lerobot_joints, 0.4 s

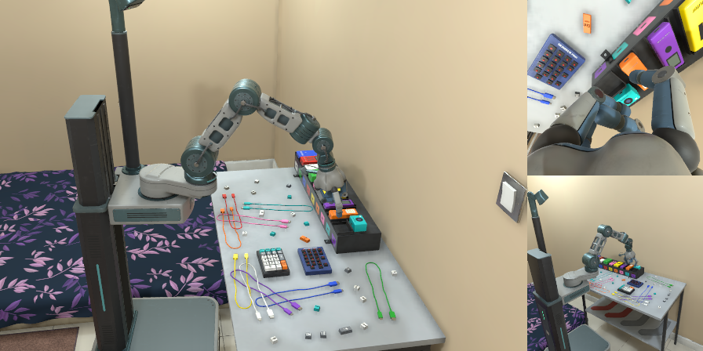R joints 24 -15 27 99 -6 40 -12, 676 -108 158, 24 4 -97, 96 12 25, 0, tips 0 21 129, 44 0 158, 0 -19 96, -44 0 158. Torso joints 585. Base. Camera 322 -1707 1115, 6 89 -46, 100 -6 2
{"j1.pos": 23.5, "j2.pos": -15.1, "j3.pos": 27.4, "j4.pos": 99.1, "j5.pos": -5.5, "j6.pos": 39.8, "j7.pos": -11.6, "grip.pos": 0, "thumb_x.pos": 0.0, "thumb_y.pos": 20.8, "thumb_z.pos": 128.6, "index_x.pos": 44.5, "index_y.pos": 0.0, "index_z.pos": 157.9, "middle_x.pos": 0.0, "middle_y.pos": -18.8, "middle_z.pos": 96.1, "ring_x.pos": -44.5, "ring_y.pos": 0.0, "ring_z.pos": 157.9, "t1.pos": 584.6, "forward.pos": 0.0, "left.pos": 0.0, "turn_left.pos": 0.0}

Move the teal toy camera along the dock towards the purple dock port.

{"j1.pos": 21.6, "j2.pos": -11.4, "j3.pos": 38.6, "j4.pos": 80.3, "j5.pos": -6.2, "j6.pos": 46.5, "j7.pos": -11.7, "grip.pos": 0, "thumb_x.pos": 0.0, "thumb_y.pos": 27.4, "thumb_z.pos": 121.6, "index_x.pos": 44.9, "index_y.pos": 0.0, "index_z.pos": 157.9, "middle_x.pos": 0.0, "middle_y.pos": -23.3, "middle_z.pos": 98.0, "ring_x.pos": -44.9, "ring_y.pos": 0.0, "ring_z.pos": 157.9, "t1.pos": 584.6, "forward.pos": -0.1, "left.pos": 0.0, "turn_left.pos": 0.0}
